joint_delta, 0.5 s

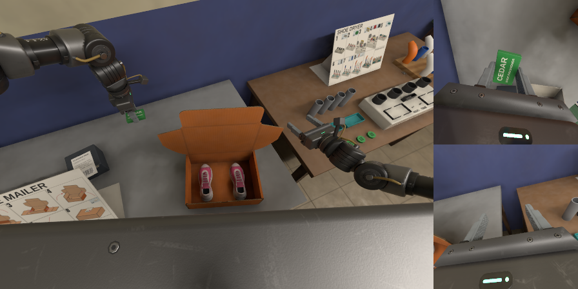R joints 22 65 -73 108 29 -13 56, 525 -347 177, 89 35 -31, 36 -93 0, 80. L joints 89 31 -111 78 -69 4 64, 586 296 187, 0 0 -100, -96 -28 0, 44. Torso joints 866. Base. Camera 115 -3 763, 49 -2 -87, -5 -100 0

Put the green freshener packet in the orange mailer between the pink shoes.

R503497501494495501504500 L498495498488501504494496 B378500500
